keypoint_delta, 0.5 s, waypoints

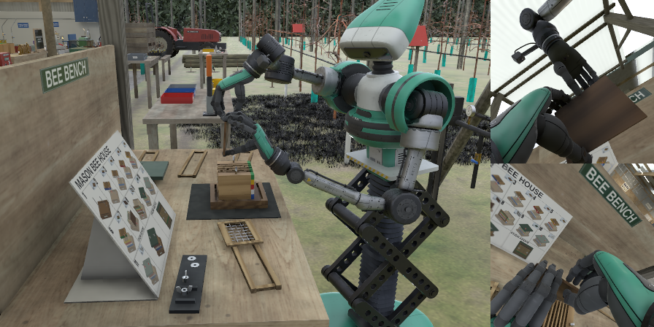R -48 253 1251, -7 100 4, -100 -7 4, 14, tips 16 34 123, 21 62 124, 4 65 125, -13 65 122, -27 67 110. L -52 301 1212, -100 0 4, 0 100 0, 91, tips 15 9 124, 21 -98 125, 4 -97 126, -13 -97 121, -28 -95 107. Base. Camera 547, 0 30 95, 100 0 0

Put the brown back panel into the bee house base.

R499504500506500501496499501t499496502i500500501m500499500r500498500l500498500 L500500500500485500500515500t500483503i500510501m500504501r500503501 B500500500
